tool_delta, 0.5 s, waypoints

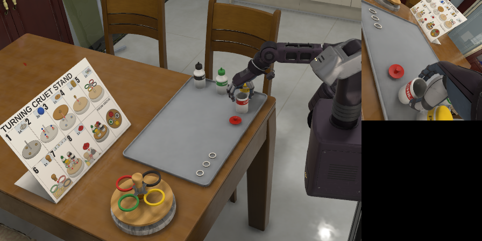R 136 1042 1338, 0 100 0, -100 0 -3, 49, tips 12 9 104, 20 70 105, 5 71 105, -8 34 56, -18 33 50. Base. Camera 1901, -6 65 76, 100 9 0

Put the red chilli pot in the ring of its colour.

R499500500500500500478t500504500i499495500m500492500r500500500l500500500 B500500500
